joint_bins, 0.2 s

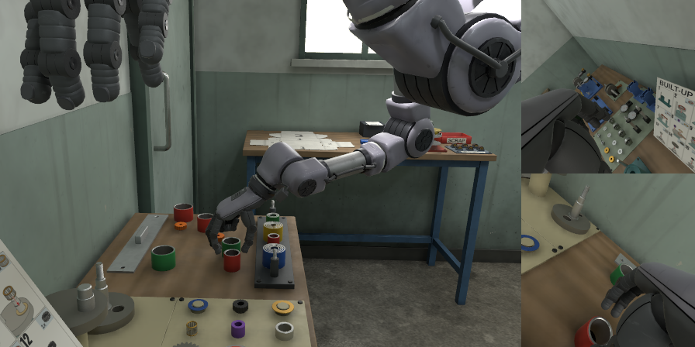R joints -21 4 104 -16 -48 33, 358 -334 54, 3 -1 -100, 92 -39 3, 43, tips 15 19 124, 23 78 125, 5 77 125, -11 40 66, -27 38 59. L joints 59 -7 79 144 110 -146, 679 185 465, 0 0 -100, -65 -76 0, 96, tips 15 12 123, 26 -105 124, 5 -106 125, -16 -106 122, -40 -102 103. Torso joints 603. Base. Camera 731 492 484, -45 -85 -27, -88 47 2

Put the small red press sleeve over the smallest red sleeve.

130 128 118 125 136 131 114 127 123 129 128 130 128 128 128 129 128 129 129 128 128 129 128 128 128 128 128 128 255 128 128 128 128 128 128 128 128 128 128 128 128 128 128 128 128 128 128 128
